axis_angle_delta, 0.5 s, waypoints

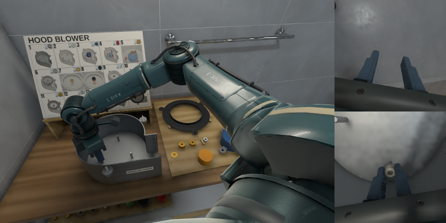R 482 -65 853, 0 1 -100, -100 -2 0, 16. L -144 375 396, -42 -10 -90, -75 59 29, 41. Base. Head -40 40. Camera 95 -54 1312, 59 -49 -64, -64 -77 0

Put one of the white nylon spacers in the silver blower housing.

right position: 0.0 0.0 -1.2; gripper: 0.8
left position: 0.0 0.0 0.1
base: 0.0 0.0 0.0
